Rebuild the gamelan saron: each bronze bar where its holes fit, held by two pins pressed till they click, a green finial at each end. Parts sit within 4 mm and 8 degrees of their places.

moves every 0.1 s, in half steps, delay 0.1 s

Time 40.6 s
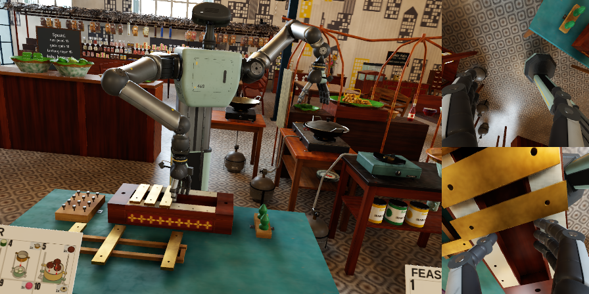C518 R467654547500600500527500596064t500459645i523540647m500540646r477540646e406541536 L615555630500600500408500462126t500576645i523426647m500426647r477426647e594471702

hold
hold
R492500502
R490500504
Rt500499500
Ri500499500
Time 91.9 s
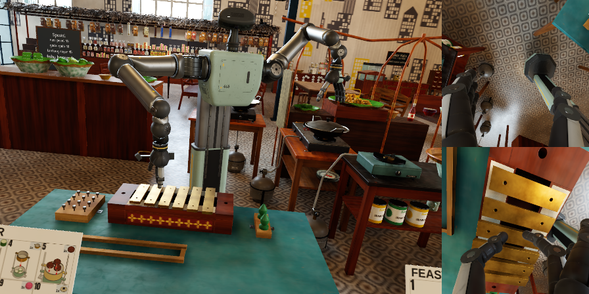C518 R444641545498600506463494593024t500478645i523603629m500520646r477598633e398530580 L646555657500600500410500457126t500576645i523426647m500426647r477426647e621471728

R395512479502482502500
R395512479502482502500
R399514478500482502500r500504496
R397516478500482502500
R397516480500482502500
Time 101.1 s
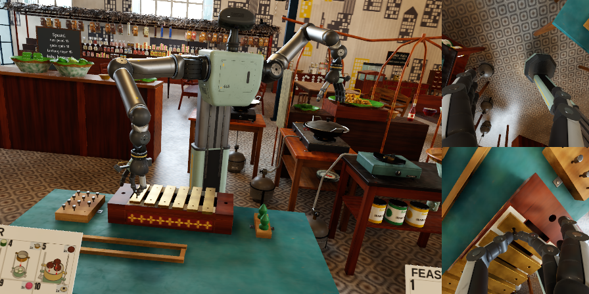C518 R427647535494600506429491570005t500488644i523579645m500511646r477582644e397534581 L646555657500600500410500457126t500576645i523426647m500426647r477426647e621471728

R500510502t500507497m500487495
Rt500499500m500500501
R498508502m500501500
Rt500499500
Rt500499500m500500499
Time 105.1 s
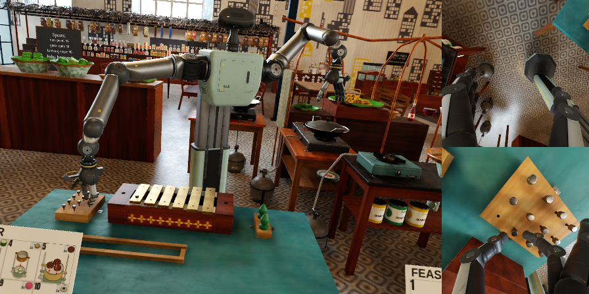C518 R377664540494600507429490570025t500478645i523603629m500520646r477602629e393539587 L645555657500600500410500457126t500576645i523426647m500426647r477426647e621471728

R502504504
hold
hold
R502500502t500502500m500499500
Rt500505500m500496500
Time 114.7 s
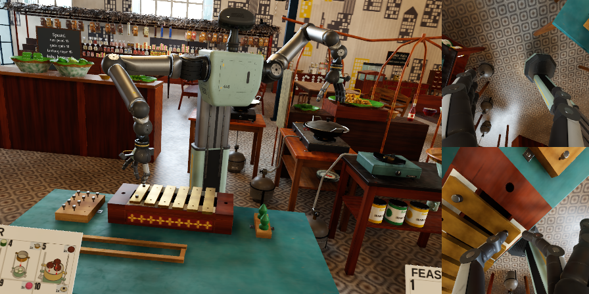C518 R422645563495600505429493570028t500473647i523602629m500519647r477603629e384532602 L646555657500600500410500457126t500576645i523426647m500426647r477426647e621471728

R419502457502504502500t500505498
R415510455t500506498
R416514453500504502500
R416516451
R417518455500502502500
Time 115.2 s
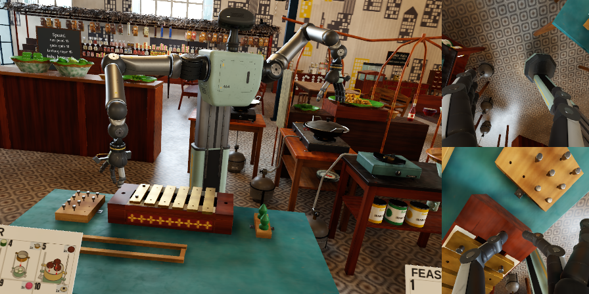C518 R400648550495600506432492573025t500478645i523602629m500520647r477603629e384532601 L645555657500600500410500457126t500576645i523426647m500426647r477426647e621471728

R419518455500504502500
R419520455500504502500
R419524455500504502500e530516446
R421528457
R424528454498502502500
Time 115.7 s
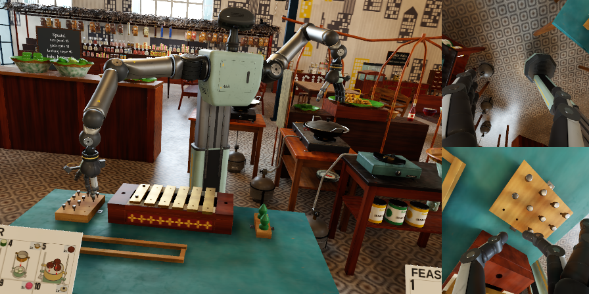C518 R377654537494600507434491575024t500478645i523602629m500520647r477603629e390536591 L645554657500600500410500457126t500576645i523426647m500426647r477426647e621471728

R442534471500502502500
R463536481500502502500
R483536493
R496530500
R500516504
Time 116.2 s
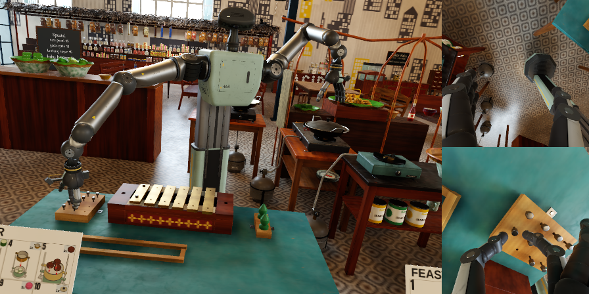C518 R366664530494599508435490575024t500478645i523602629m500520647r477603629e402546578 L645555657500600500410500457126t500576645i523426647m500426647r477426647e621471728

hold
hold
hold
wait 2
R500498500t500503500m500496500
Rt500503499i500500501m500494498
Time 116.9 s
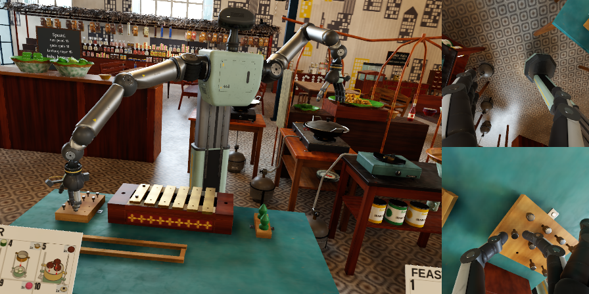C518 R366666530494599508435490575024t500478645i523602629m500520647r477603629e403548577 L645555657500600500410500457126t500576645i523426647m500426647r477426647e621471728

R502500500t500513496i500498502m500480492r500496504
Rt500502500i500500501m500498500r500500501
Rt500503501m500499502
Rt500505498i500499501m500492497
Rt500518492i500494505m500473486r500497502
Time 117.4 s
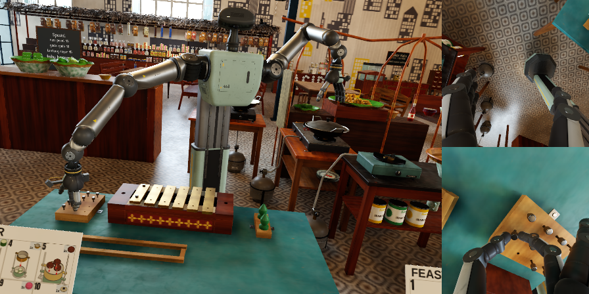C518 R366666529494599508435490576012t500483644i523602629m500513646r477601630e404549577 L645555657500600500410500457126t500576645i523426647m500426647r477426647e621471728

Rt500528484m500460472r500494505
Ri500494505m500462474r500493506
Ri500494505r500494504
Rt500526486i500493505r500496503
Ri500493505r500497502
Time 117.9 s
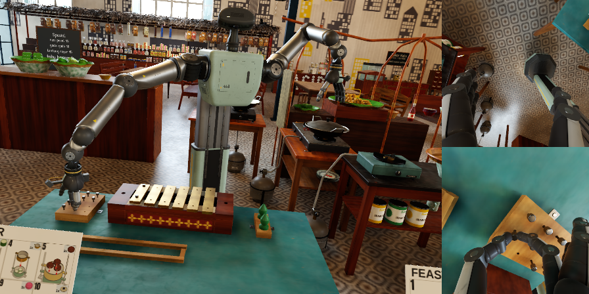C518 R366666529494599508435490576006t500486643i523596635m500509644r477593637e404549577 L645555657500600500410500457126t500576645i523426647m500426647r477426647e621471728

Rr500495503
Ri500495503r500497502
R500492502r500497502
R500474502i500496502r500497502
R504454502i500496502r500498501
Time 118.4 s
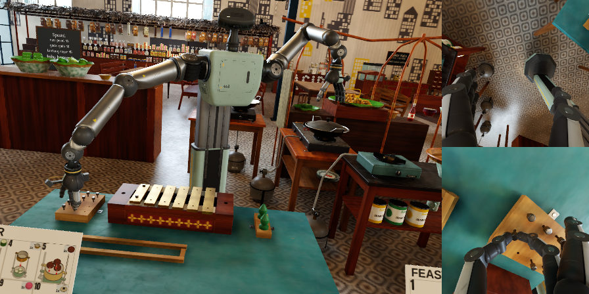C518 R366665529493599508435490575006t500486643i523586641m500510645r477588641e404549577 L645555657500600500410500457126t500576645i523426647m500426647r477426647e621471728

R524442506
R550438508i500496502
R576442506500498500500i500496502r500498501
R592450506500496500500
R602456506
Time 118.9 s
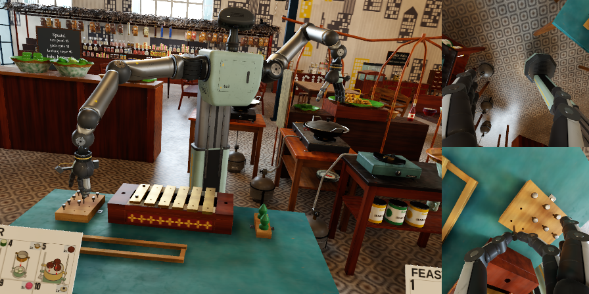C518 R378650530493600507434490575006t500486643i523581644m500510645r477585642e395537584 L645555657500600500410500457126t500576645i523426647m500426647r477426647e621471728

R606460507502498498500i500498501r500498501
R604466507502496498500
R606468507
R606472509500496500500i500499500r500498501
R606474507
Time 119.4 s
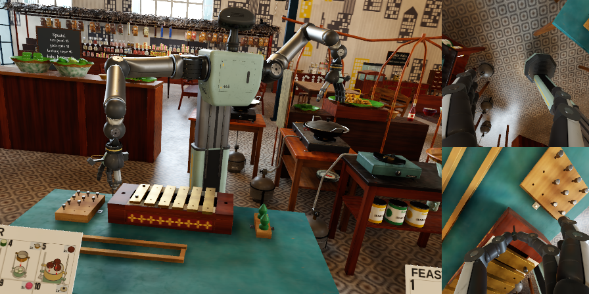C518 R407641531493600507432490573006t500486643i523579645m500510645r477583643e392533587 L645555657500600500410500457126t500576645i523426647m500426647r477426647e621471728

R610478507500496498500e525492466 Le500500500
R612484507502496498500
R602494506
R590506507502498498500
R558518505500498498500
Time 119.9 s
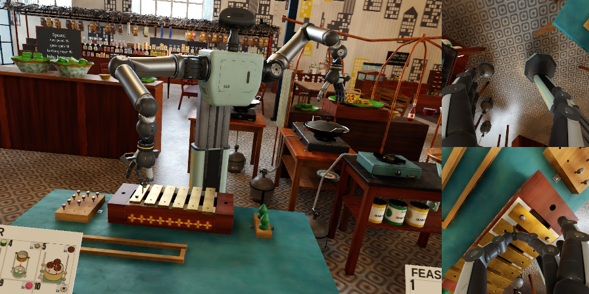C518 R436637533493599507430490571006t500486643i523578645m500510645r477582644e399532579 L646555657500600500410500457126t500576645i523426647m500426647r477426647e621471728

R524524504
R506516502
R500504502
hold
hold
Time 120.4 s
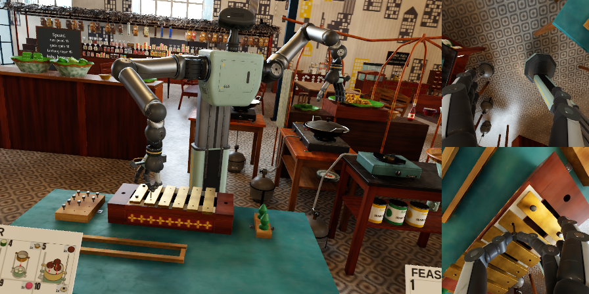C518 R442641533493600507429490570006t500486643i523578645m500510645r477582644e403533575 L645555657500600500410500457126t500576645i523426647m500426647r477426647e621471728

R500502500
R500506498
R500510498
R500510500
R500510502
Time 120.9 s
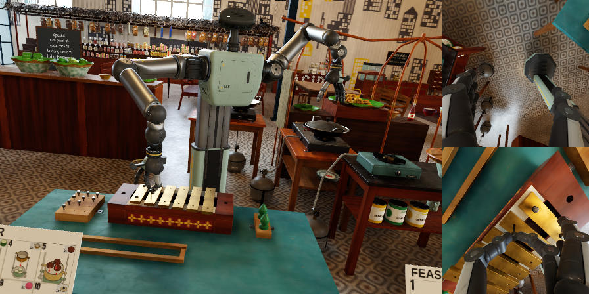C518 R442643533494600507429490570006t500486643i523578645m500510645r477582644e404534574 L646555657500600500410500457126t500576645i523426647m500426647r477426647e621471728

R500508504
R500504504
hold
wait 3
R500500502
R500502502
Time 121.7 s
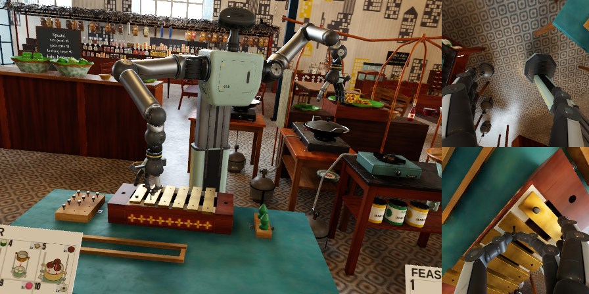C518 R442645533494600507429490570006t500486643i523578645m500510645r477582644e405535574 L646555657500600500410500457126t500576645i523426647m500426647r477426647e621471728

R500506502
R500508502
R498508502
R498508502
R498508502
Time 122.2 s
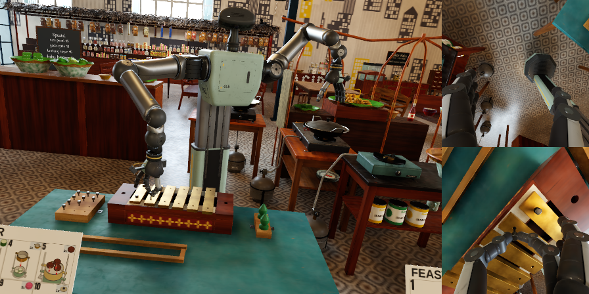C518 R442646533494600507429490570006t500486643i523578645m500510645r477582644e405535573 L646555657500600500410500457126t500576645i523426647m500426647r477426647e621471728

hold
R500502502
hold
hold
R498506502
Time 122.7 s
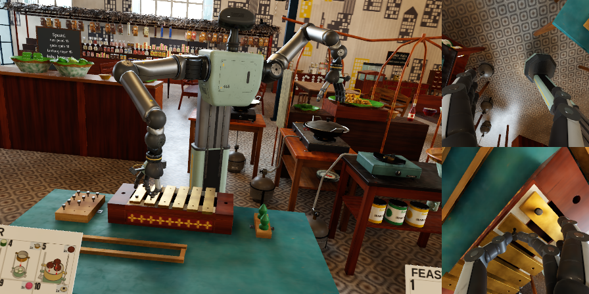C518 R442647533493600507429490570006t500486643i523578645m500510645r477582644e405536573 L646555657500600500410500457126t500576645i523426647m500426647r477426647e621471728

R498512502t500520490i500499500m500470482r500499500
R500510502t500507497i500499500m500489495
Rt500499500i500501500m500500501r500501500
Ri500501500r500501500
Rt500499500m500499500
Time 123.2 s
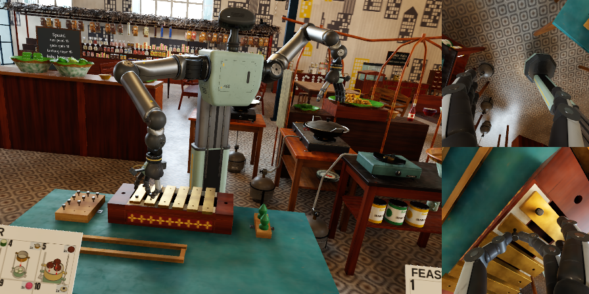C518 R442648533494600507429490570008t500486643i523578645m500511645r477581644e406536573 L646555657500600500410500457126t500576645i523426647m500426647r477426647e621471728

Rt500499500m500499499
Rt500498500m500499498
Rt500498500
R500496502
R500478502
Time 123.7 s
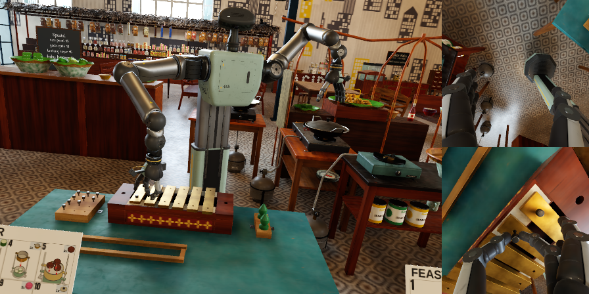C518 R442649533494600507429490570012t500484643i523579645m500513645r477582644e406536573 L646555657500600500410500457126t500576645i523426647m500426647r477426647e621471728

R498460504t500501500
R489460513496500498500t500502500
R480476524496498498500t500501500i500505497m500502500r500505497
R482496521t500499501i500514492m500504501r500511493
R491512511498500498500t500497502m500505502r500512492
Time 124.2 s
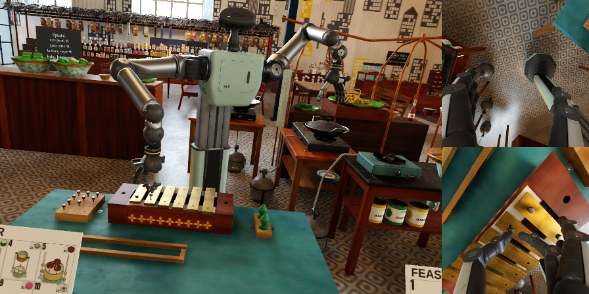C518 R440642535495600505429492570010t500484643i523579644m500512644r477582644e400534578 L646555657500600500410500457126t500576645i523426647m500426647r477426647e621471728

R498524504i500513491r500512492
R500526500t500497501i500511492r500511491
R498530502i500509493
R498532502t500494502i500507495
R498522502t500493503m500501500r500502498
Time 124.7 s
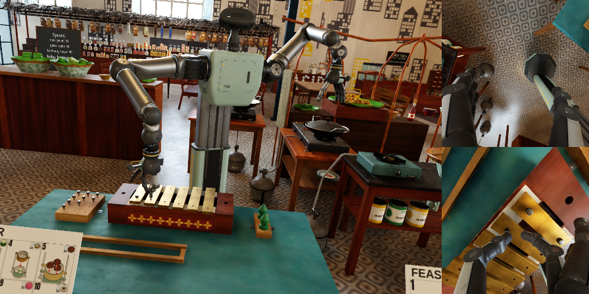C518 R439647536496600504429494570014t500485643i523598632m500517646r477598633e400535578 L646555657500600500410500457126t500576645i523426647m500426647r477426647e621471728

Rt500492503r500502498
Rt500490504r500502498
R496508504502500502500t500490504r500502498
Rt500489504
Rt500489504r500504497
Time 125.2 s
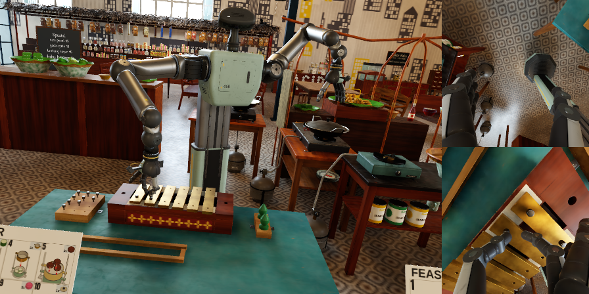C518 R439648536496600504429494570016t500484643i523602630m500518646r477594636e400536578 L646555657500600500410500457126t500576645i523426647m500426647r477426647e621471728

R496506502t500486504m500502500
R490490503t500485504
R477474506t500485504r500504497
R445476514t500495501r500504496
R414488525t500504499
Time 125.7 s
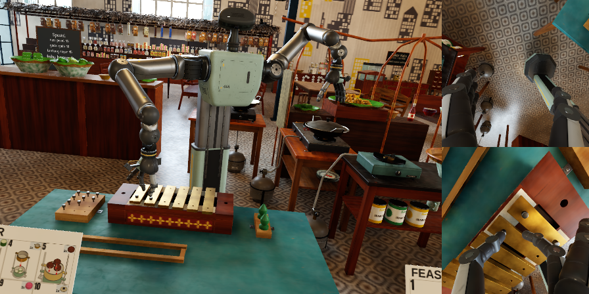C518 R435645537495600505429493570031t500471647i523602630m500519646r477599633e399535579 L646555657500600500410500457126t500576645i523426647m500426647r477426647e621471728

R399502528502500502500t500507498r500504496
R397510528i500501499r500504496
R400516526t500504499r500504496
R400520524
R402524524500500502500
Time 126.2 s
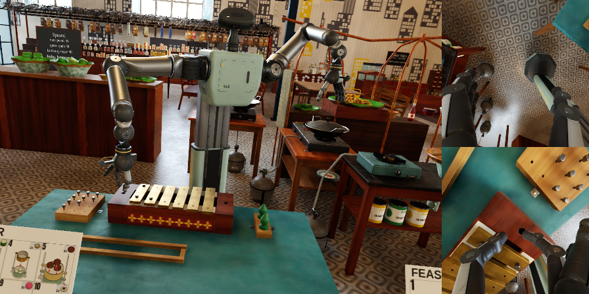C518 R408647544494600506429492570025t500477645i523603629m500520646r477598633e388533593 L645554657500600500410500457126t500576645i523426647m500426647r477426647e621471728

R400526526r500507494
R402532526500500502500
R408538525r500504496
R430544518500500502500
R457546511
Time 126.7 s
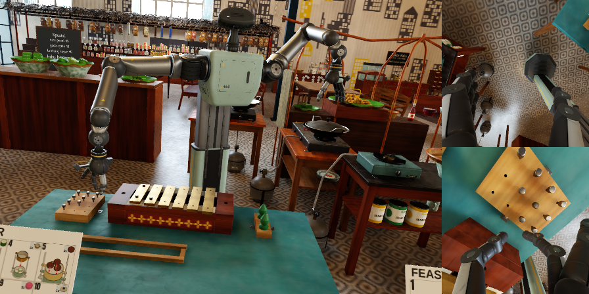C518 R381657550493600507429491570024t500478645i523603629m500520646r477602630e385533599 L645554657500600500410500457126t500576645i523426647m500426647r477426647e621471728

R479542506r500504497
R496532504r500504496
R502518502500500500500
Rr500503497
Rr500502498
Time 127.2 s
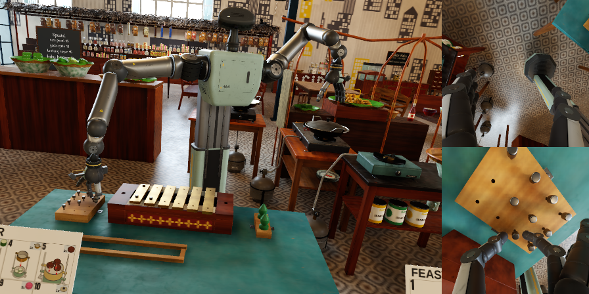C518 R377666550493600507429490570024t500478645i523603629m500520646r477599632e388537594 L645555657500600500410500457126t500576645i523426647m500426647r477426647e621471728

hold
Rt500502500m500499501r500503497
Rm500499500
Rt500508498i500498502m500489497r500503498
Rt500502500i500499500m500498500r500504496
Rt500504499m500496499r500504497
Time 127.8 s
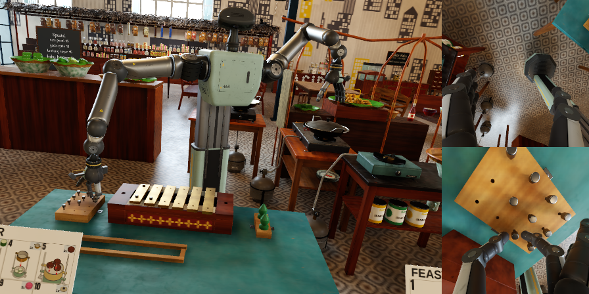C518 R377666550493600507429490570016t500481645i523602629m500515645r477600632e388537594 L645555657500600500410500457126t500576645i523426647m500426647r477426647e621471728

Rt500510497i500497503m500487495r500499500
Rt500502501i500502499m500499501r500501499
Rm500502502
Rt500508497i500499501m500488495r500500501
Rt500520490i500496504m500470483r500495504
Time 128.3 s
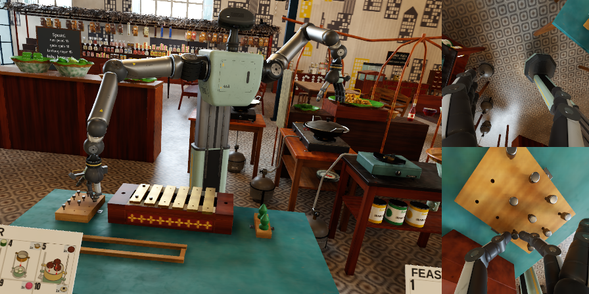C518 R377666550493600507429490570012t500484645i523603629m500514646r477602630e388537594 L645555657500600500410500457126t500576645i523426647m500426647r477426647e621471728

Rt500530482i500493506m500459471r500494505
Rt500528484i500492506m500461474r500494505
Ri500493505m500462474r500494505
Ri500494505r500493505
Ri500493504r500493505
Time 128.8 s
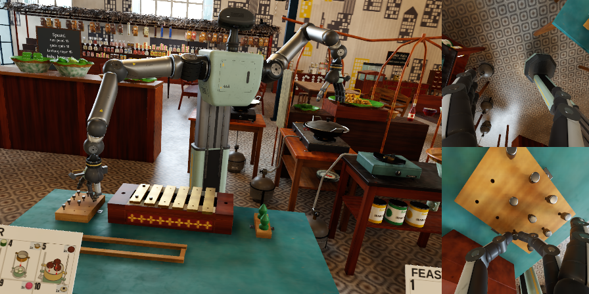C518 R377666550493600507429490570006t500487644i523593637m500510645r477594636e388537594 L645555657500600500410500457126t500576645i523426647m500426647r477426647e621471728

R502496502i500493504r500493504
R502478502i500494504r500494504
R502458504i500493504r500495503
R513444507r500495503
R529436508i500497501r500497501
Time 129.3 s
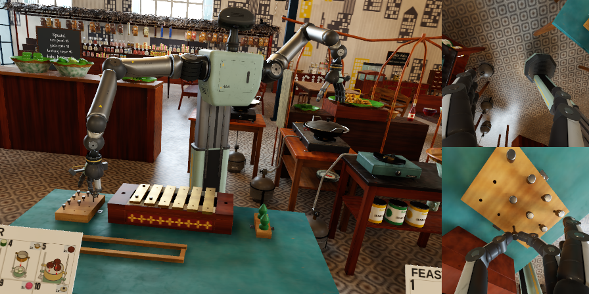C518 R378660551493600507429490570006t500487644i523584643m500510645r477585642e386535596 L645555657500600500410500457126t500576645i523426647m500426647r477426647e621471728

R553436510i500498501r500498501
R575440514i500498501r500498501e487494531
R589450517i500497501r500497501
R595458518
R595464518500502498500
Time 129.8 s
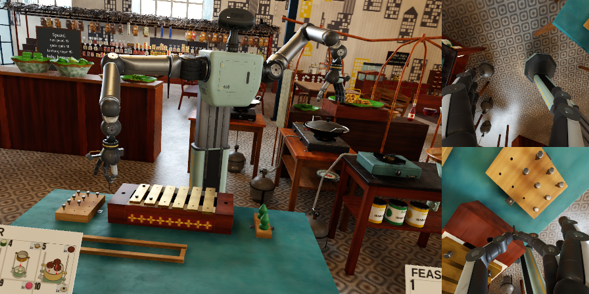C518 R396645554493600506429490569006t500487644i523579645m500510645r477580644e382531606 L646555657500600500410500457126t500576645i523426647m500426647r477426647e621471728

R597468518i500499500r500498501
R599472520
R599478520
R601482520
R599488518
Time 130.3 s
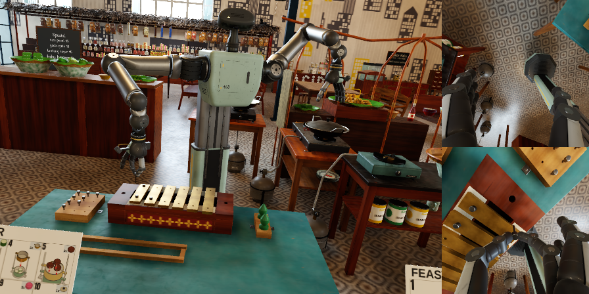C518 R423637559493600506429491570006t500487644i523577645m500510645r477578645e383531602 L645555657500600500410500457126t500576645i523426647m500426647r477426647e621471728

R591502517
R579514515500500498500e528508446
R549522510e525506460
R518524503e514502477
R504516504
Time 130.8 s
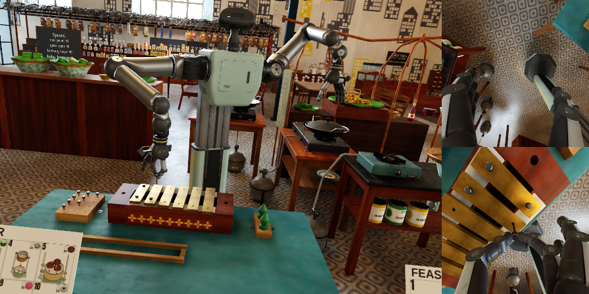C518 R442640562493600506429491570006t500487644i523577645m500510645r477578645e391534589 L646555657500600500410500457126t500576645i523426647m500426647r477426647e621471728

hold
hold
hold
R500502500
R500504498
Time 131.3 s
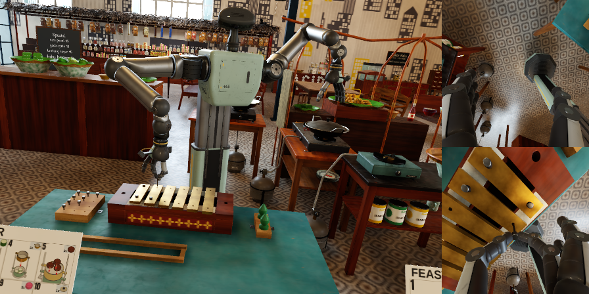C518 R443641562494600506429491570006t500487644i523577645m500510645r477578645e392534588 L646555657500600500410500457126t500576645i523426647m500426647r477426647e621471728

R500508500
R500510502
R500510504
R500508504
hold
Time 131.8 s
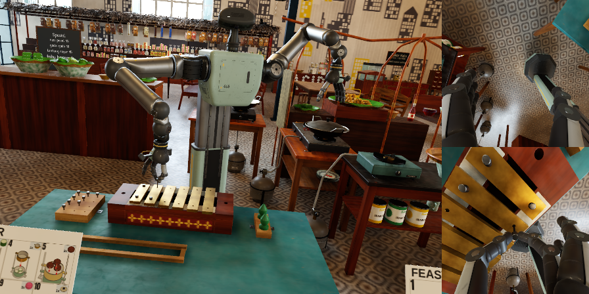C518 R443644562494600507429491570006t500487644i523577645m500510645r477578645e392534587 L646555657500600500410500457126t500576645i523426647m500426647r477426647e621471728

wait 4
R498500502
R498504500
R498508502
R500508502
R500508502
